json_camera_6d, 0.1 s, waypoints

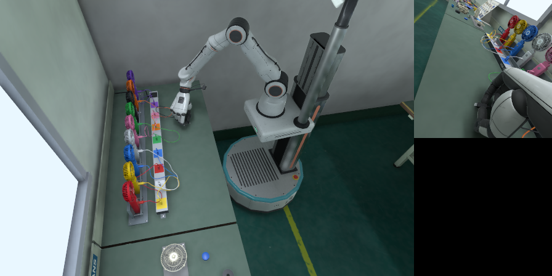R -128 -94 1558, 7 70 71, -36 69 -63, 0, tips 25 52 154, 26 80 156, 9 62 97, -14 57 86, -30 57 78. Base. Camera 1137, -1 -64 -77
{"arm": {"position": [-0.128, -0.094, 1.558], "rotation": [0.929, 0.213, -0.304, -0.364, 0.685, -0.631], "gripper": 0.000, "thumb": [0.025, 0.052, 0.154], "index": [0.026, 0.080, 0.156], "middle": [0.009, 0.062, 0.097], "ring": [-0.014, 0.057, 0.086], "little": [-0.030, 0.057, 0.078]}, "base": [0.000, 0.000, 0.000]}

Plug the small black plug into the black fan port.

{"arm": {"position": [-0.128, -0.104, 1.547], "rotation": [0.927, 0.212, -0.308, -0.366, 0.687, -0.628], "gripper": 0.000, "thumb": [0.025, 0.060, 0.150], "index": [0.027, 0.072, 0.152], "middle": [0.009, 0.063, 0.090], "ring": [-0.015, 0.059, 0.081], "little": [-0.030, 0.059, 0.074]}, "base": [0.000, 0.000, 0.000]}
